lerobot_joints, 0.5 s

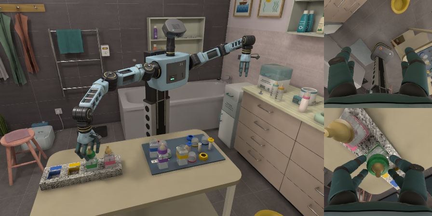R joints 56 93 -75 47 -76 77 -160, 267 -751 128, 0 0 -100, 38 -92 0, 49, tips 18 -32 131, 19 33 131, -19 33 131, -19 -32 131. L joints 130 70 -106 99 -73 109 -29, 428 363 369, 0 0 -100, 52 -86 0, 112, tips 19 66 131, 19 -66 131, -19 -66 131, -19 66 131. Torso joints 723. Base. Camera 1119 -1019 757, -68 60 -42, 66 75 0
{"right_j1.pos": 56.0, "right_j2.pos": 92.9, "right_j3.pos": -75.2, "right_j4.pos": 46.6, "right_j5.pos": -75.7, "right_j6.pos": 77.3, "right_j7.pos": -160.3, "right_grip.pos": 44, "right_thumb_x.pos": 18.5, "right_thumb_y.pos": -32.2, "right_thumb_z.pos": 131.1, "right_index_x.pos": 18.6, "right_index_y.pos": 32.6, "right_index_z.pos": 130.9, "right_middle_x.pos": -18.6, "right_middle_y.pos": 32.6, "right_middle_z.pos": 130.7, "right_ring_x.pos": -18.6, "right_ring_y.pos": -32.3, "right_ring_z.pos": 130.9, "left_j1.pos": 130.2, "left_j2.pos": 69.9, "left_j3.pos": -106.2, "left_j4.pos": 99.2, "left_j5.pos": -72.9, "left_j6.pos": 109.2, "left_j7.pos": -28.7, "left_grip.pos": 100, "left_thumb_x.pos": 18.6, "left_thumb_y.pos": 66.1, "left_thumb_z.pos": 131.0, "left_index_x.pos": 18.6, "left_index_y.pos": -66.1, "left_index_z.pos": 131.1, "left_middle_x.pos": -18.6, "left_middle_y.pos": -66.1, "left_middle_z.pos": 131.0, "left_ring_x.pos": -18.6, "left_ring_y.pos": 66.1, "left_ring_z.pos": 131.0, "t1.pos": 722.8, "forward.pos": 0.0, "left.pos": 0.0, "turn_left.pos": 0.0}

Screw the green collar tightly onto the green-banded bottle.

{"right_j1.pos": 55.9, "right_j2.pos": 92.5, "right_j3.pos": -75.1, "right_j4.pos": 45.9, "right_j5.pos": -75.7, "right_j6.pos": 77.4, "right_j7.pos": -162.6, "right_grip.pos": 38, "right_thumb_x.pos": 18.5, "right_thumb_y.pos": -27.2, "right_thumb_z.pos": 131.1, "right_index_x.pos": 18.6, "right_index_y.pos": 27.6, "right_index_z.pos": 130.9, "right_middle_x.pos": -18.6, "right_middle_y.pos": 27.6, "right_middle_z.pos": 130.7, "right_ring_x.pos": -18.6, "right_ring_y.pos": -27.3, "right_ring_z.pos": 130.9, "left_j1.pos": 130.2, "left_j2.pos": 69.9, "left_j3.pos": -106.2, "left_j4.pos": 99.2, "left_j5.pos": -72.9, "left_j6.pos": 109.2, "left_j7.pos": -28.7, "left_grip.pos": 100, "left_thumb_x.pos": 18.6, "left_thumb_y.pos": 66.1, "left_thumb_z.pos": 131.0, "left_index_x.pos": 18.6, "left_index_y.pos": -66.1, "left_index_z.pos": 131.1, "left_middle_x.pos": -18.6, "left_middle_y.pos": -66.1, "left_middle_z.pos": 131.0, "left_ring_x.pos": -18.6, "left_ring_y.pos": 66.1, "left_ring_z.pos": 131.0, "t1.pos": 722.8, "forward.pos": -0.1, "left.pos": -0.1, "turn_left.pos": 0.0}
